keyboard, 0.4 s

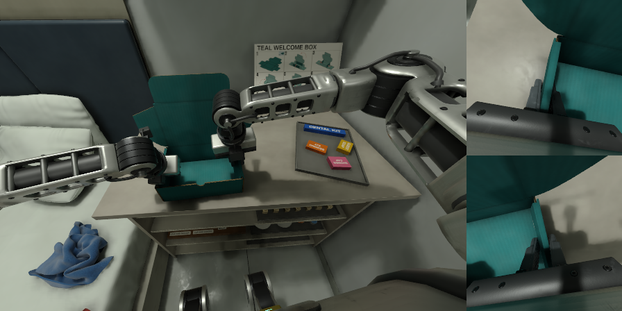R 13 364 331, 12 97 20, 98 -14 13, 19. L -211 394 310, -13 87 48, 99 7 13, 13. Base. Head -11 46. Camera 417, 0 71 70, 100 0 0

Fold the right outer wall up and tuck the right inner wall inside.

R> f12 w11 i17 q2 j5 x9 L> x3
